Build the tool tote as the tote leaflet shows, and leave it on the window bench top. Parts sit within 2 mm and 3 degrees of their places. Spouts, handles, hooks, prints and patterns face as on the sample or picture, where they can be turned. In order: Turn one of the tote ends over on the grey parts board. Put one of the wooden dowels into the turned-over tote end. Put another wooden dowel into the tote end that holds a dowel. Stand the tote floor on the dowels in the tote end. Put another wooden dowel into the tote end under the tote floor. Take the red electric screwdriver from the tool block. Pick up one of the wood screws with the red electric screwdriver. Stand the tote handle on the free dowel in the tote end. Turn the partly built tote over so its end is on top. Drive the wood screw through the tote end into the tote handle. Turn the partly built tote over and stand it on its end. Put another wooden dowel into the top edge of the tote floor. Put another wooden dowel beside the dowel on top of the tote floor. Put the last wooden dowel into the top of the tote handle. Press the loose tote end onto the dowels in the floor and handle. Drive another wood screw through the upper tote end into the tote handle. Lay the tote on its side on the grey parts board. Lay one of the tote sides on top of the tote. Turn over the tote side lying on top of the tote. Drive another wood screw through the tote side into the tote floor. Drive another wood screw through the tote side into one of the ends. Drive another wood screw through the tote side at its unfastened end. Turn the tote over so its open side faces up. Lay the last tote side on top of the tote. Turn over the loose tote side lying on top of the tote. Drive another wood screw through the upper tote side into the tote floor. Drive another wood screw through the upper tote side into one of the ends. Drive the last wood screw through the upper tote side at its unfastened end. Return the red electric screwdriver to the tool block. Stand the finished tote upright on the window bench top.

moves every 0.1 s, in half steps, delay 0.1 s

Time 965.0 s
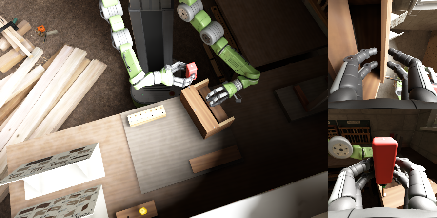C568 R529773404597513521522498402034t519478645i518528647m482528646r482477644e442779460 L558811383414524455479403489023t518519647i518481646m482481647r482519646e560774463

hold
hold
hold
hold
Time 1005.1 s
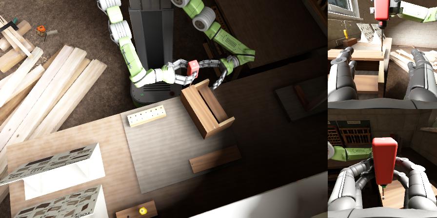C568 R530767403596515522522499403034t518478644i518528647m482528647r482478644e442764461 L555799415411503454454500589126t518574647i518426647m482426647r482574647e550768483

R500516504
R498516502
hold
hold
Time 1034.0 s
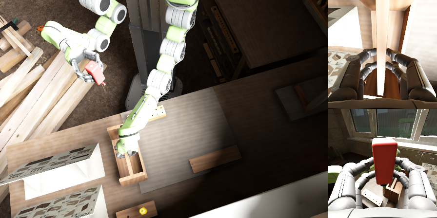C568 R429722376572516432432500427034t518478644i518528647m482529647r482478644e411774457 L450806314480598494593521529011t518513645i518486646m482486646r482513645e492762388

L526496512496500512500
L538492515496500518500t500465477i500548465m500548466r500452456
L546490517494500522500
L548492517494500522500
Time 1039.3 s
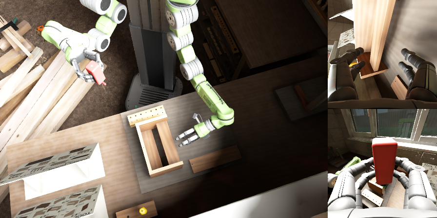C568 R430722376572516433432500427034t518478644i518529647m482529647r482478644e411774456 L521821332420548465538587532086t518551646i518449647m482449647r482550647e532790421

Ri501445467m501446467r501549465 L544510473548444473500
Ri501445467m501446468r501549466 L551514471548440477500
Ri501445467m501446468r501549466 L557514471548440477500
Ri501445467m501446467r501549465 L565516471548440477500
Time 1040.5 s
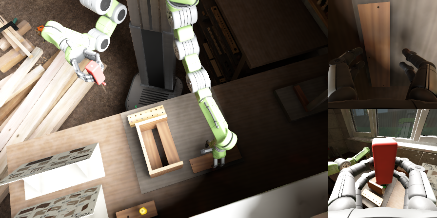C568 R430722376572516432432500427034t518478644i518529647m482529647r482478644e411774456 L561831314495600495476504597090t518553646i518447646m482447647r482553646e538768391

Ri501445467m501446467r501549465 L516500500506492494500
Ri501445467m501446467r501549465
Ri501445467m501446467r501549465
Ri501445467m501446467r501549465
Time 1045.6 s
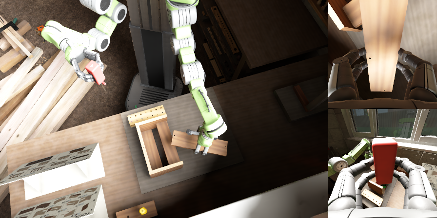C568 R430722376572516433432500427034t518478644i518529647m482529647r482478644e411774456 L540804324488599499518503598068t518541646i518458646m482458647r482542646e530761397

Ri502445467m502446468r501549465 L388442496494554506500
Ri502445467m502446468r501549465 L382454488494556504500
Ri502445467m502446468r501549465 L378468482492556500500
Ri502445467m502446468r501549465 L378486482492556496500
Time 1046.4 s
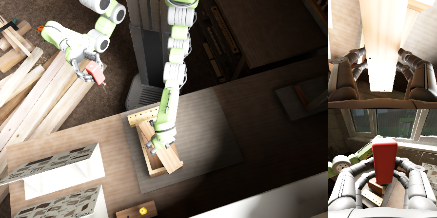C568 R429722376572516432432500427034t518478644i518529647m482529647r482478644e410774456 L492793319490599501584508554068t518541646i518458646m482458647r482542646e509753392

Ri502445467m502446468r501549465 L450534515496528490500
Ri502445467m502446468r501549465 L466528515498520492500
Ri502445467m502446468r501549464 L480520512500514496500
Ri502445468m502446468r501549465 L490510508500508498500
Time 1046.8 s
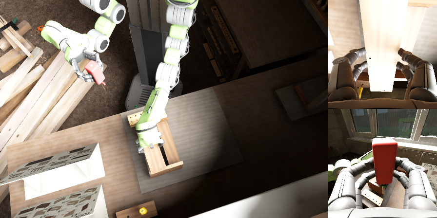C568 R429722376572516432432500427034t518478644i518529647m482529647r482478644e410774456 L479801322499600499595501532068t518541646i518458646m482458647r482542646e502757394

Ri502445468m502446468r501549465 L496504506
Ri502445467m502446468r501549465 L500500504
Ri502445467m502446468r501549465
Ri502445467m502446468r501549465
Ri502445468m502446468r501549465
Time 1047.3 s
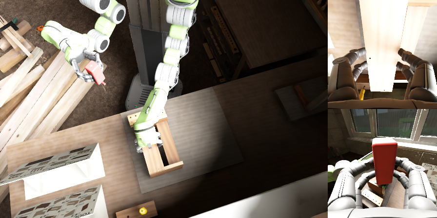C568 R429722376572516432432500427034t518478644i518529647m482529647r482478644e410774456 L478802322500600500595500530068t518541646i518458646m482458647r482542646e501758394

Ri502445468m502446468r501549465
Ri502445467m502446468r501549465
Ri502445467m502446468r501549465
Ri502445467m502446468r501549465
Ri502445468m502446468r501549465
Ri502445468m502446468r501549465
Ri502445467m502446468r502549464
Ri502445467m502446468r502549464
Ri502445467m502446468r502549464 L504498502
Ri502445467m502446468r502549465
Ri502445467m502446468r502549465
Ri502445468m502446468r502549465
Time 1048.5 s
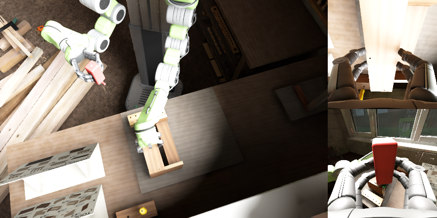C568 R429722376572516432432500427034t518478644i518529647m482529647r482478644e410774456 L479802322500600500595500530068t518541646i518458646m482458647r482542646e501758394

Ri502445468m502446468r502549465
Ri502445467m502446468r502549464 L500500504
Ri502445467m502446468r502549464 L500504504
Ri502445467m502446468r502549464 L500510506
Ri502445467m502446468r502549464 L500516506
Ri502445467m502446468r502549464 L500518506502502500500
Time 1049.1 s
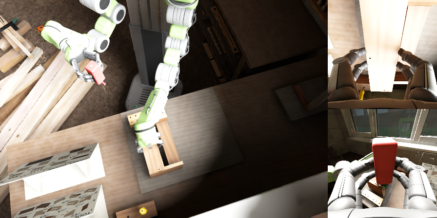C568 R429722376572516432432500427034t518478644i518529647m482529647r482478644e410774456 L479804322500600500595500530068t518541646i518458646m482458647r482542646e501759395

Ri502445467m502446468r502549464 L500516504
Ri502445467m502446468r502549464 L500512502500500500500
Ri502445467m502446468r502549464 L502506502
Ri502445467m502446468r502549464 L502502504
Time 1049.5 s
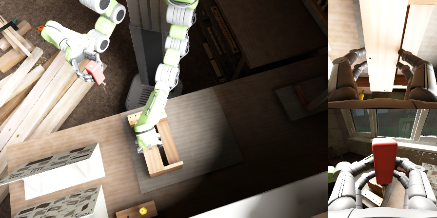C568 R429722376572516432432500427034t518478644i518529647m482529647r482478644e410774456 L478808323500600500596500530068t518541646i518458646m482458646r482542646e501761395

Ri502445467m502446468r502549464
Ri502445467m502446468r502549464
Ri502445467m502446468r502549464
Ri502445467m502446468r502549464
R506506500500498500500i502445467m502446468r502549464 Lt500478496i500534493m500534492r500467493
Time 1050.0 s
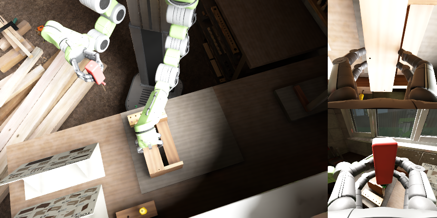C568 R429722376572516432432500427034t518478644i518529647m482529647r482478644e410774456 L478808323500600500596500530068t518541646i518458646m482458646r482542646e501761395

R514518498500494500500i502445467m502446468r502549464 Lt500499500i500500501m500500501r500500501
R526540494500486500500i502445467m502446468r502549464 Lt500501500i500499500m500499500r500501500
R540566491498476500500i502445467m502446468r502549464 Lt500501500i500499500m500499500r500501500
R550586487498470500500i502445467m502446468r502549464 L502498502t500501500i500499500m500499500r500501500
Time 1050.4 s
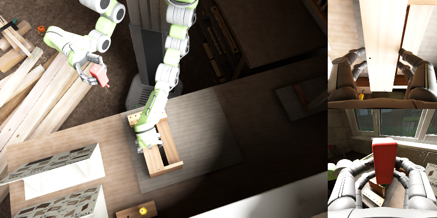C568 R433729375577516438437499422034t518478644i518529647m482529647r482478644e412776456 L478807323500600500595500530073t518544646i518455647m482455647r482544647e501761395

R554596487500470500500i502445467m502446468r502549464 L502494502t500502500i500499500m500499500r500502500
R554600489500470500500i502445467m502446468r502549464 L502484502t500508500i500492500m500492500r500508500
R554600491500470500500i502445467m502446468r502549464 L500470502t500510500i500491500m500491500r500509500
R554600491500470502500i502445467m502446468r502549464 L500464502t500507500i500494500m500493500r500507500
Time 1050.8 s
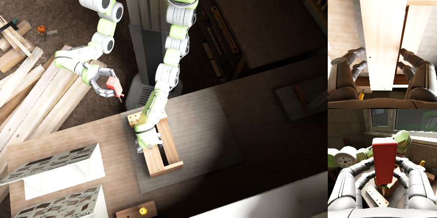C568 R445749372589515456456499410034t518478644i518529647m482529647r482478644e415782458 L479806323500600500596500530082t518549646i518451647m482451647r482548647e501761395

R552600491498472502500i502445467m502446468r502549464 L500468502m500498500
R550596489498474500500i502445467m502446468r502549464 L502478502
R548590491500478500500i502445467m502446468r502549464 L500488502
R542578493500482502500i502445467m502446468r502549464
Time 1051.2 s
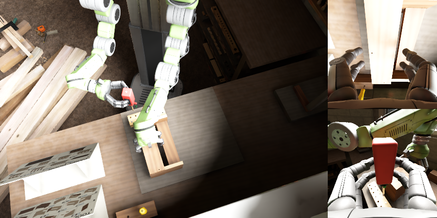C568 R455768370595515473473498404034t518478644i518529647m482529647r482478644e417786456 L479800323500600500595500530090t518553646i518447647m482447647r482553647e501757394

R534562495500486502500i502445467m502446468r502549464
R526546496500490500500i502445467m502446468r502549464 L502498504
R520534498500492500500i502445467m502446468r502549464
R514524498500494500500i502445467m502446468r502549464
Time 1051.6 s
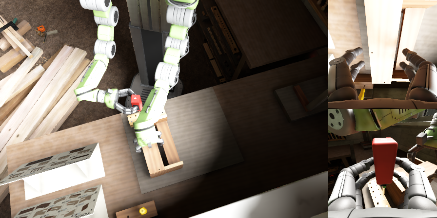C568 R463784369598515485485499401034t518478644i518529647m482529647r482478644e418788453 L479800323500600500596500530090t518553646i518447647m482447647r482553647e501757394

R508516498i502445467m502446468r502549464
R504508500i502445467m502446468r502549464
Ri502445467m502446468r502549464
R502498504i502445467m502446468r502549464
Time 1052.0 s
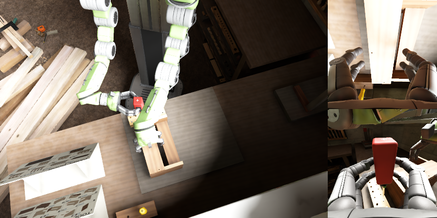C568 R465787368598515487487499401034t518478644i518529647m482529647r482478644e418788452 L479800323500600500596500530090t518553646i518447647m482447647r482553647e501757394

Ri502445467m502446468r502549464
Ri502445467m502446468r502549464
Rt500537478i502445467m502446468r502549464
Ri502445467m502446468r502549464
Ri502445467m502446468r502549464
Ri502445467m502446468r502549464
Ri502445467m502446468r502548464
Ri502445467m502446468r502548464
Ri502445467m502446468r502548464
Rt500537479i502445467m502446468r502548465
Ri502445467m502446468r502548465
Ri502445467m502446468r502548465
R500496502i502445467m502445468r502548464
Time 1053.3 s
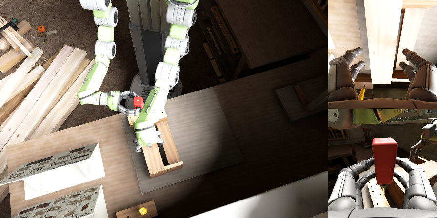C568 R465787368598515487487499401034t518478644i518529647m482529647r482478644e418788452 L479800323500600500596500530090t518553646i518447647m482447647r482553647e501757394

Ri502445467m502445468r502548464
Ri502445468m502445468r502548465
R502498502i502445468m502445468r502548465
Ri502445468m502445468r502548465
Ri502445467m502445468r502548465
R498502502i502445467m502445468r502548465
R498506502i502445467m502445468r502548465
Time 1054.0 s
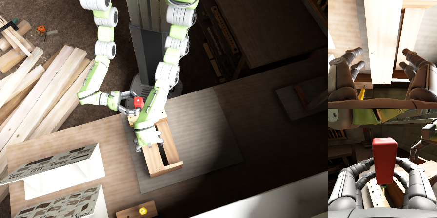C568 R465787368598515487487499401034t518478644i518529647m482529647r482479644e418788452 L479800323500600500596500530090t518553646i518447647m482447647r482553647e501757394

R496514504i502445467m502445468r502548465
R496518504i502445467m502445468r502548465
R496518504i502445467m502445468r502548465
R498516504i502445467m502445468r502548465
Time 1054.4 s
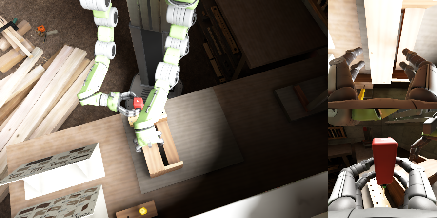C568 R465789368598515487487499401034t518478644i518529647m482529647r482479644e418789452 L479800323500600500596500530090t518553646i518447647m482447647r482553647e501757394

R500514504i502445467m502445468r502548465
R500512502i502445467m502445468r502548465
R500510502i502445467m502445468r501548465
R500508502i502445467m502445468r501548465
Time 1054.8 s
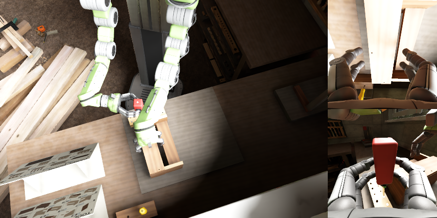C568 R464794368598515487487499401034t518478644i518529647m482529647r482479644e418789452 L479800323500600500596500530090t518553646i518447647m482447647r482553647e501757394

R500510504i502445467m502445468r501548465
Ri502445467m502445468r501548465
R500508502i502445467m502445468r501548465
Ri502445467m502445468r501548465
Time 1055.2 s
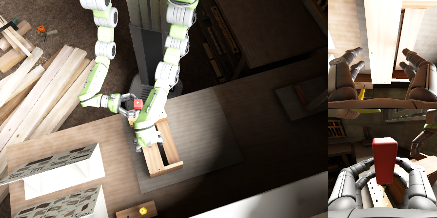C568 R464794368598515487487498401034t518478644i518529647m482529647r482478644e418789452 L479800323500600500596500530090t518553646i518447647m482447647r482553647e501757394

Ri502445467m502445468r501548465
Ri502445467m502445468r501548465
Ri502445467m502445468r501548465
Ri502445467m502445468r501548465
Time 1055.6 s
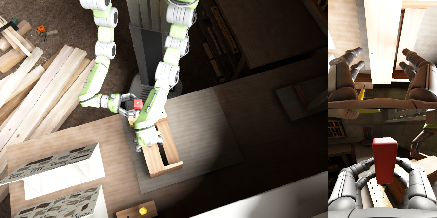C568 R464794368598515487487498401034t518478644i518529647m482529647r482478644e418789452 L479800323500600500596500530090t518553646i518447647m482447647r482553647e501757394

Ri502445467m502445468r501548465
Ri502445467m502445468r501548465
Ri502445467m502445468r501548465
Ri502445467m502445468r501548465
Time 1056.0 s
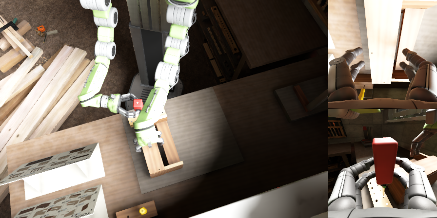C568 R464794368598515487487498401034t518478644i518529647m482529647r482478644e418789452 L479800323500600500596500530090t518553646i518447647m482447647r482553647e501757394

Ri502445467m502445468r501548465
Ri502445467m502445468r501548465
Ri502445467m502445468r501548465
Ri502445467m502445468r501548465
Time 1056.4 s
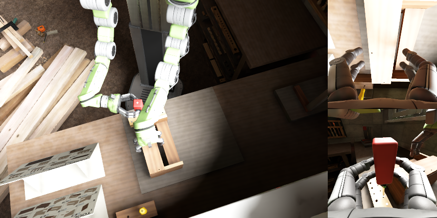C568 R464794368598515487487498401034t518478644i518529647m482529647r482478644e418789452 L479800323500600500596500530090t518553646i518447647m482447647r482553647e501757394

Ri502445467m502445468r501548465
Ri502445467m502445468r501548465
Ri502445467m502445468r501548465
Ri502445467m502445468r501548465
